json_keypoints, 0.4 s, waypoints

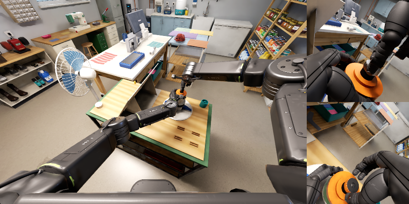R 645 -195 219, -5 1 -100, 95 -30 -6, 33, tips 12 16 105, 20 62 105, 5 62 105, -9 34 55, -18 33 50. L 642 -192 171, 47 -81 -36, -86 -50 0, 67, tips 14 0 104, 18 -80 105, 3 -80 105, -11 -82 102, -24 -82 89. Base. Head 0 49. Camera 134 -2 669, 66 0 -75, 0 -100 0
{"right": {"points": [651.4, -196.4, 339.2, 619.4, -186.6, 220.9, 670.3, -202.7, 217.9], "thumb": [12.3, 16.3, 104.6], "index": [20.3, 62.4, 105.1], "middle": [5.0, 62.4, 105.3], "ring": [-8.7, 34.1, 55.1], "little": [-17.9, 32.8, 49.9]}, "left": {"points": [585.8, -95.3, 214.5, 604.5, -214.0, 171.2, 680.1, -169.9, 171.5], "thumb": [13.5, 0.0, 104.5], "index": [17.6, -80.0, 105.4], "middle": [3.1, -80.1, 105.3], "ring": [-11.0, -81.9, 102.1], "little": [-23.5, -81.7, 89.1]}, "base": [0.0, 0.0, 0.000], "head": [-0.002, 0.848]}

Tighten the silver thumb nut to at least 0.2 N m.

{"right": {"points": [650.9, -195.6, 332.1, 618.9, -185.6, 213.8, 669.9, -201.8, 210.8], "thumb": [12.3, 16.9, 104.4], "index": [20.2, 62.5, 105.1], "middle": [5.0, 62.5, 105.2], "ring": [-8.7, 34.1, 54.5], "little": [-17.6, 32.8, 49.9]}, "left": {"points": [585.8, -95.3, 214.7, 604.8, -213.8, 171.5, 679.6, -170.3, 171.7], "thumb": [14.6, 0.3, 105.4], "index": [17.6, -78.7, 105.5], "middle": [3.1, -79.3, 104.5], "ring": [-11.0, -82.1, 102.1], "little": [-23.4, -82.0, 89.1]}, "base": [-0.1, 0.0, -0.001], "head": [0.000, 0.848]}
